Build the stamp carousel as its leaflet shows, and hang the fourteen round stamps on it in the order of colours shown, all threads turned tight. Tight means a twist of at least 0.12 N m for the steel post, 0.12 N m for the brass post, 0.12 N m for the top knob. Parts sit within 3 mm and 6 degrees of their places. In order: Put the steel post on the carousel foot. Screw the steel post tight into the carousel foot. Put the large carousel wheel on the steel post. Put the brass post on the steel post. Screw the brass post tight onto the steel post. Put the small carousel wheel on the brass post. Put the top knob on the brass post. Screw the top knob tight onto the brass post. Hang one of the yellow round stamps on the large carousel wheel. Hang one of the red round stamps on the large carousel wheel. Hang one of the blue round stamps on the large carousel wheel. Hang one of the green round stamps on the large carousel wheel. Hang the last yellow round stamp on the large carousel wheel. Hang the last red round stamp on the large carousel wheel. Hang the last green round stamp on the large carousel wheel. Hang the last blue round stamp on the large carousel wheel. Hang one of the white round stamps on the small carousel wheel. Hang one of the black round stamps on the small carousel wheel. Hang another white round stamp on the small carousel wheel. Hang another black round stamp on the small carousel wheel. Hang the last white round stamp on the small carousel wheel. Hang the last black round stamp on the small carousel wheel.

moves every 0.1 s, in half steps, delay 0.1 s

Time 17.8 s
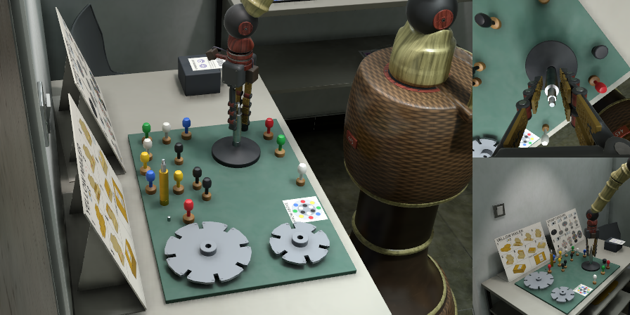C536 R511753636500600500539500592030e575602654

R500496500500424502500
R500496500500458502500
hold
R502496502500498500500
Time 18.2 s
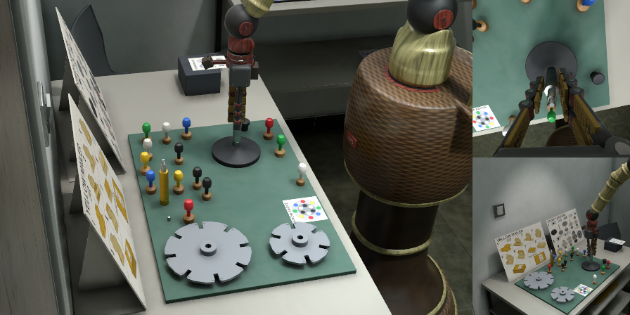C536 R511753636499600500495500600022e575602654

hold
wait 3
R502496502500524500500
R502496502500552500500
R502496502500586500500
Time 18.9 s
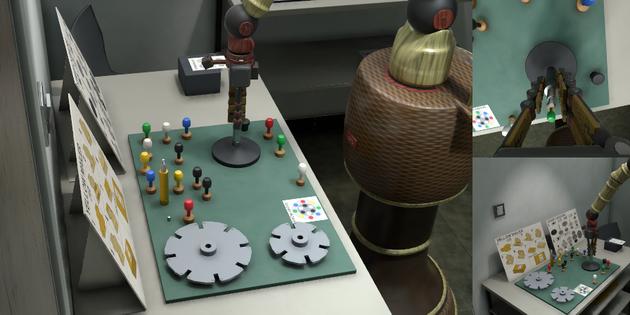C536 R511753636499600500500500600021e575602654

R502496500500606500500
R502496500500618500500
R502496500500620500500
R502496500500622500500
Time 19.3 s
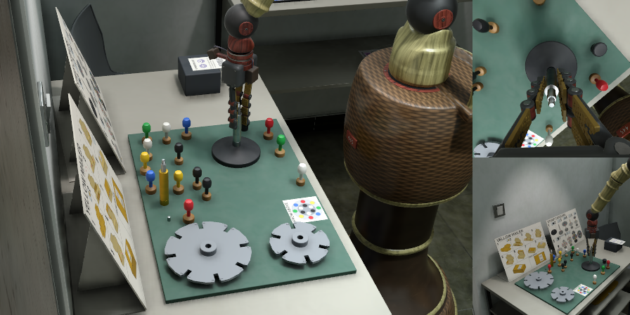C536 R511753636500600500562500578021e575602654

R500496498500622500500
R500496498500622500500
R500496498500620502500
R498496498500620502500
